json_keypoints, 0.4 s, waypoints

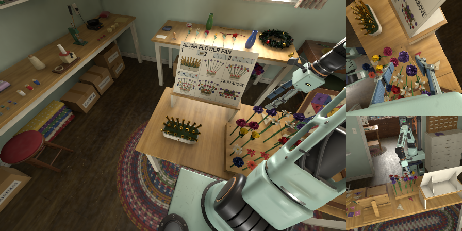R 523 -163 321, 0 26 -97, 98 -20 -5, 72. Base. Camera -12 158 787, 54 18 -82, 32 -95 0
{"arm": {"points": [523.5, -193.7, 437.3, 478.3, -153.6, 323.9, 568.4, -171.6, 319.0]}, "base": [0.0, 0.0, 0.000]}

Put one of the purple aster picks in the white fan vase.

{"arm": {"points": [523.6, -194.1, 437.2, 478.4, -153.8, 323.8, 568.6, -171.8, 318.9]}, "base": [1.6, 11.2, 0.012]}
